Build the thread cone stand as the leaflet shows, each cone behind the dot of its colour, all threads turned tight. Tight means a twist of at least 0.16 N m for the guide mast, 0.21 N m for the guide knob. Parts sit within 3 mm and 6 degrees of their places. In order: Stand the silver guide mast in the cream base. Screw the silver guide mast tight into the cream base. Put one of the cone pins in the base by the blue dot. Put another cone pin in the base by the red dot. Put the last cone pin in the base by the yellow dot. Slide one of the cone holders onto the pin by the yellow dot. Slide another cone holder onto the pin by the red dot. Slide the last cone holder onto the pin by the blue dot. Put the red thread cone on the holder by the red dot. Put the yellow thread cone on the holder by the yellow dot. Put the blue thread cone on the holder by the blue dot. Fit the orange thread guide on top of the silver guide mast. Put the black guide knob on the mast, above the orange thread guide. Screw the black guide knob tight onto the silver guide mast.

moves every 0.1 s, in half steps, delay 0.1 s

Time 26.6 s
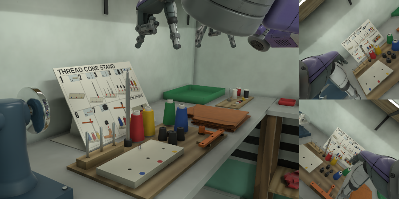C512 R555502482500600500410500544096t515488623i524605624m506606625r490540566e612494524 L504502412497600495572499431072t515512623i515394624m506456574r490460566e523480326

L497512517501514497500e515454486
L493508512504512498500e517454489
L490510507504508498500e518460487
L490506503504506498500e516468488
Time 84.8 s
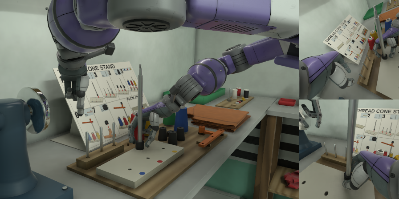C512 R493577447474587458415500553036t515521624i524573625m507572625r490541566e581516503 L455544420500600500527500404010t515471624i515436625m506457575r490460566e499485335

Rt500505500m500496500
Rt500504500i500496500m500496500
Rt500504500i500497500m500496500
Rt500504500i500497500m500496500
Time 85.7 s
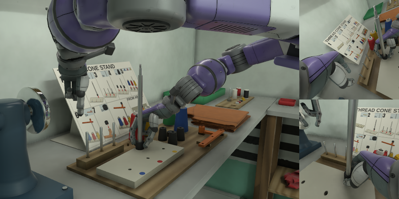C512 R493578447474587458415500553024t515526625i524564626m507567625r490541566e581516503 L455544420500600500527500404010t515471624i515436625m506457575r490460566e499485335

Rt501512497i499496498m499494498r500500499
Rt502518495i499493498m499492497r500500497
Rt501515496
R500500500498502501500t501516495i499492498m500493498r500500497
R500500500499510503500t502519494i499490497m500491497r500500497
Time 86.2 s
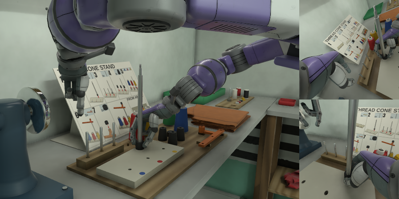C512 R493578447474587458415500553020t515529624i524564625m506565624r490541563e581516503 L455544420500600500527500404010t515471624i515436625m506457575r490460566e499485335

R502500499501520502500t502520494
R502498499500536500500t502521493i498489496m500490496r500500497
R504500498500546500500t503522493e482526471
R504500498500552500500r500501497
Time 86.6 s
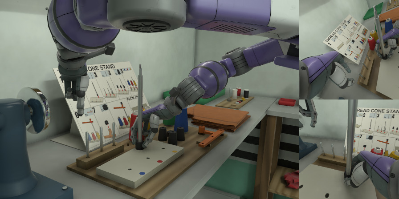C512 R493578447466587463426500567019t513530624i524563625m506564625r490541559e580521499 L455544420500600500527500404010t515471624i515436625m506457575r490460566e499485335

R504500498500552500500m499489496
R504500498500554500500t506524492i498488496m499487495r500501498e470528452
R504500498501552502500t508527490i498486495m499485494r500501499
R502500499503544501500i497486495r500501499
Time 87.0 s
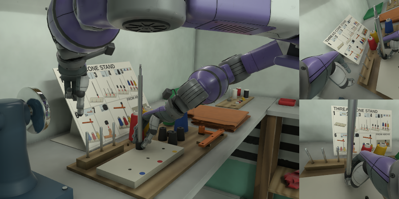C512 R493578446455587477455500589018t511530624i524563625m506565625r490542557e574526490 L455544420500600500527500404010t515471624i515436625m506457575r490460566e499485335

R502500499500532500500r500501499
R500502500500516500500t510527490i497485495
hold
Rt512527490
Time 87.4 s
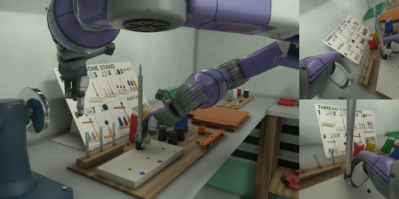C512 R494578447452586486472500596017t510531623i525563625m506564625r490543555e572529486 L455544420500600500527500404010t515471624i515436625m506457575r490460566e499485335

R498502501
hold
hold
Rt513527490i496484494
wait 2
Rt507514496i497492497m500493497
Rt499500500i501500500m500499500
Rt500499500i500501500m500501500
Rt501499500i500502500m500502500
Rt501499500i500502500m500502500
Rt501499500i500503500m500503500
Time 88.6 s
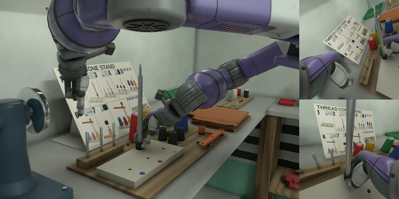C512 R494578447452586486472500596023t510528624i525565625m506566625r490543555e572529486 L455544420500600500527500404010t515471624i515436625m506457575r490460566e499485335

Rt503496500i500505500m500504500r500499504
Rt505496500i499504500r500499505
Rr500499506
Ri499501500m501501500r500499505
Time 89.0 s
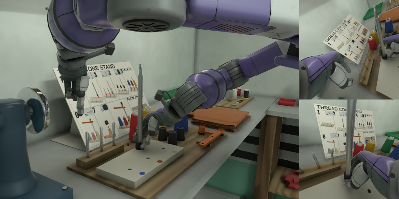C512 R494578447452586486472500596031t514524624i525570626m506570625r490542560e572529486 L455544420500600500527500404010t515471624i515436625m506457575r490460566e499485335

R500500500500494500500t501500501i499500500r500499505
R501500502500482500500e508486521
R500500504500466500500r500499502
R498500505500450500500
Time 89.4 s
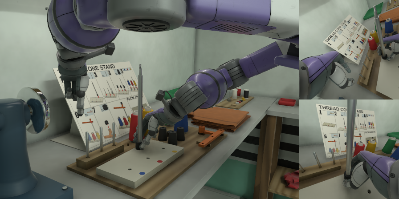C512 R494578447453586483464499593032t515523625i524570625m507570625r490541565e574527490 L455544420500600500527500404010t515471624i515436625m506457575r490460566e499485335

R496500506499438498500e534468557
R495498504499434498500
R495498504500442500500e526462545
R499498503500454500500
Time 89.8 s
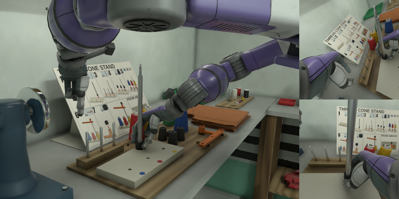C512 R493578447465587465429500571032t515523625i524570625m507570625r490540566e580520500 L455544420500600500527500404010t515471624i515436625m506457575r490460566e499485335

R499498503500470500500t500506500i500495500m500495500
hold
Rt500506500i500494500m500495500
Rt500501500i500494500m500494500
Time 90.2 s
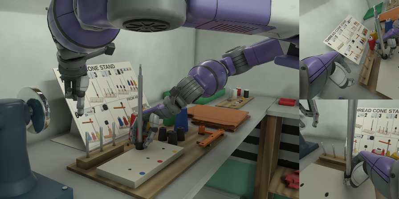C512 R493577447471587459418500557023t515528625i524566626m507566626r490540566e581517502 L455544420500600500527500404010t515471624i515436625m506457575r490460566e499485335

Rt500502499i500499499m500499499
Rt501513496i499495498m499495497r500500499
Rt502525491i498490496m499490495r500500497
R500500500t503531488i498486495m499486494
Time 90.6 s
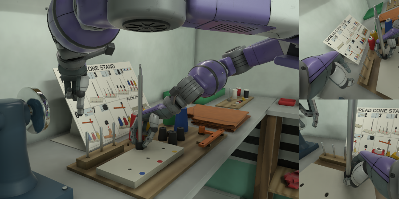C512 R493578447471587459418500557020t515530624i524564625m506565625r490540565e581518502 L455544420500600500527500404010t515471624i515436625m506457575r490460566e499485335

R500500500500504500500i498486495r500500497
R500500500500512500500t503528489r500500497
R500500500500524500500
R502500499500536500500r500500497e485520478
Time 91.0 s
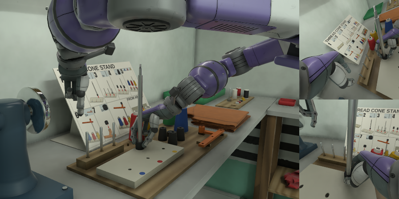C512 R493578447468587462423500564018t514530624i524563625m506565625r490540561e581519501 L455544420500600500527500404010t515471624i515436625m506457575r490460566e499485335

R502500499501542502500
R502500499501546502500m500486494r500501497
R502500499500546500500
R502502499500546500500t508527489i497486495e473522458
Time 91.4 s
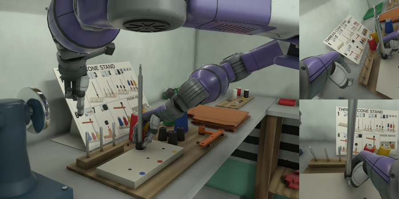C512 R494577446458587473446500584018t510532623i525563625m507566625r490541557e577525494 L455544420500600500527500404010t515471624i515436625m506457575r490460566e499485335

R502502499500542500500t510527490m499484493r500501499
R501502502501534502500
R501502502501522502500t512526490i496485495r500501499
hold
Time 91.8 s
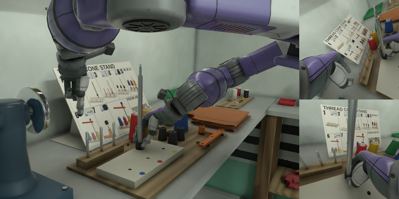C512 R493577446453586483466500594018t510532623i525563625m507566626r490542556e573528488 L455544420500600500527500404010t515471624i515436625m506457575r490460566e499485335

Rt513527490m498483492r500501499
hold
Rt515527489
hold
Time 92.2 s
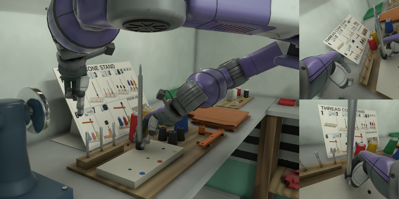C512 R493577446452586483467500594018t510532623i525563625m506566626r490543555e573528487 L455544420500600500527500404010t515471624i515436625m506457575r490460566e499485335

hold
hold
hold
Rt515528489
hold
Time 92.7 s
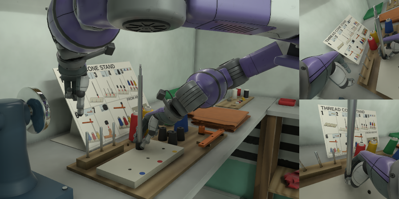C512 R493578446452586483467500594018t511531623i525563625m506566625r490543555e573528487 L455544420500600500527500404010t515471624i515436625m506457575r490460566e499485335

hold
Rt507527489
Rt498524490
Rt493520492
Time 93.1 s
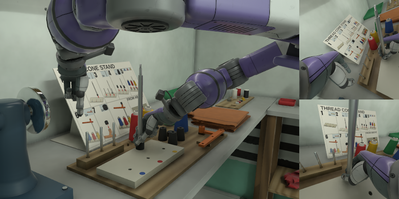C512 R493578447452586484467499595010t528536623i523559624m506563624r490543555e572528487 L455545420500600500527500404010t515471624i515436625m506457575r490460566e499485335

Rt492520492
R506500499499500498500t491520492
hold
Rt493516494i499492497m500489496
Rt497505499i500497499m500496499
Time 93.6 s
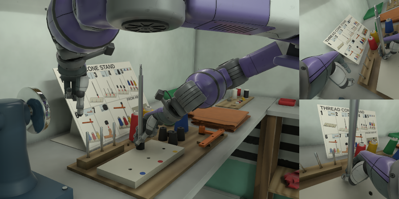C512 R493578447452586484468499595011t527535623i523559624m506563624r490543555e572528487 L455544420500600500527500404010t515471624i515436625m506457575r490460566e499485335

Rt500499500i500501500m500501500
Rt500499500i500501500
Rt500498500i499502500m500502500
Rt499498500i499502500m500502500
Rt497493500i499505500m500506500r500499502
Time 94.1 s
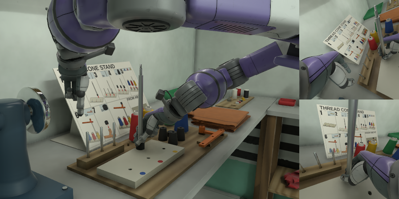C512 R493578447452586484468499595017t528533624i523563625m506566625r490543555e572528487 L455544420500600500527500404010t515471624i515436625m506457575r490460566e499485335

Rt491490500i500508500m500507500r500499505
Rt489490500i501507500m501504500r500497506
R500500500t492495500m501500500r500498506
Rt496499501r500499505
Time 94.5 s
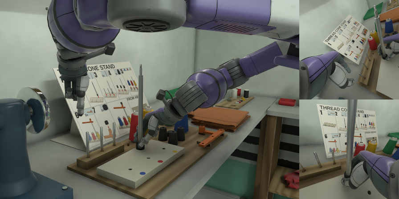C512 R494578447452587484468500595034t518522624i524571625m506572625r490540561e573528487 L455544420500600500527500404010t515471624i515436625m506457575r490460566e499485335

Rr500500504
hold
Rt499500500
Rt499500500m500501501
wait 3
